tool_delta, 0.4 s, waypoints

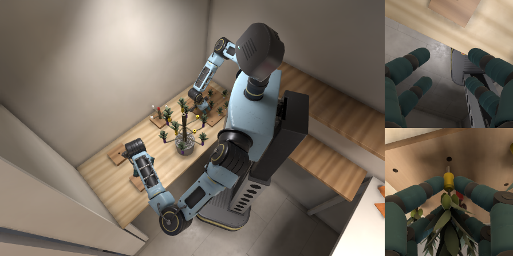R 102 1131 910, 36 91 22, -52 0 85, 6, tips 19 -11 130, 19 11 130, -19 4 129, -19 -7 129. L -217 957 395, 0 100 0, 31 0 95, 39, tips 19 28 131, 19 -28 131, -19 -28 131, -19 28 131. Base. Camera 1201, 1 83 56, 100 -1 0

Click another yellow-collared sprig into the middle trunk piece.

R465475400498499497494t500520490i500470482m500474482r500526483 L500500500500500500501t500500500i500500501m500500501r500500500 B500500500
